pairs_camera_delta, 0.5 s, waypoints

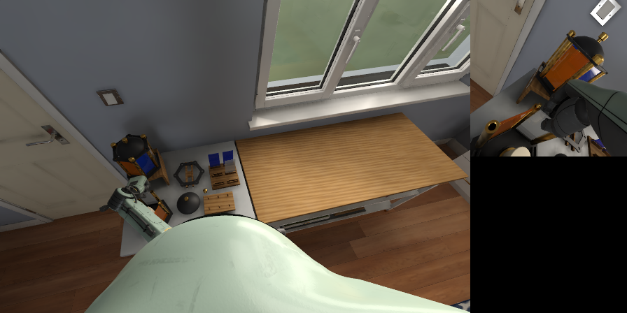R -458 187 957, 4 54 84, -26 -81 53, 0, tips 19 47 149, 31 66 149, 9 64 151, -13 52 67. Base. Camera 1787, 0 -57 -82

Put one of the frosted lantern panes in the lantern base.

position x=+0 y=+3 z=+4 thumb thumb_x=-1 thumb_y=+12 thumb_z=-4 index index_x=-1 index_y=-6 index_z=-2 middle middle_x=-1 middle_y=-7 middle_z=-3 ring ring_x=+0 ring_y=+0 ring_z=+0 | base forward=+0 left=+0 turn_left=+0.0
